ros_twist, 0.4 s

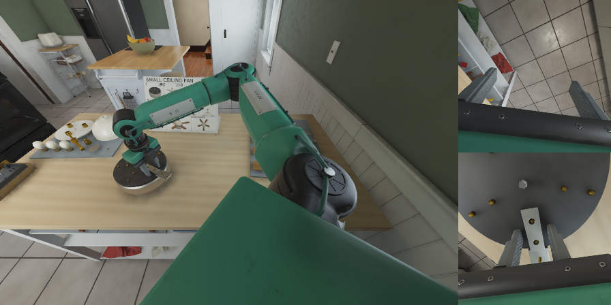R 561 -201 102, 1 0 -100, 16 -99 0, 38. L 480 465 366, 0 0 -100, 0 100 0, 110. Base. Head -55 45. Camera 101 -65 570, 40 -58 -71, -82 -58 0

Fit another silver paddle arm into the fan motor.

right_twist: {linear: {x: -0.004, y: -0.006, z: 0.060}, angular: {x: 0.00, y: 0.01, z: 0.00}}
right_gripper: {position: 0.038}
left_twist: {linear: {x: 0.001, y: 0.000, z: 0.000}, angular: {x: 0.00, y: 0.00, z: 0.00}}
left_gripper: {position: 0.110}
cmd_vel: {linear: {x: 0.000, y: 0.000}, angular: {z: 0.000}}
head: {pan: 0.00, tilt: 0.00}
